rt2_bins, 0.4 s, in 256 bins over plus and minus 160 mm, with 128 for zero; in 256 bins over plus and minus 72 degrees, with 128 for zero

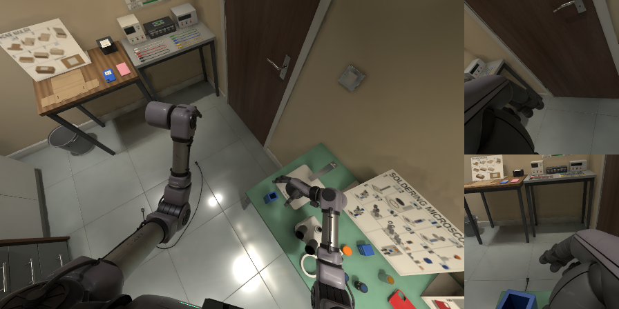R 421 -180 146, -34 54 -77, 85 53 0, 96, tips 15 -12 123, 26 105 124, 5 106 126, -16 106 122, -40 102 103. L 565 262 351, 0 0 -100, -100 0 0, 96, tips 15 12 123, 26 -105 124, 5 -106 125, -16 -106 122, -40 -102 103. Base. Head 13 65. Camera 219 14 922, 40 9 -91, 23 -97 0

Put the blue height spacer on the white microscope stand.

0 119 142 107 128 128 128 34 129 138 129 127 121 129 128 120 128 129 119 128 129 122 131 128 128 128 128 128 128 0 128 128 128 128 128 128 128 128 128 128 128 128 128 128 128 128 128 128 128 128
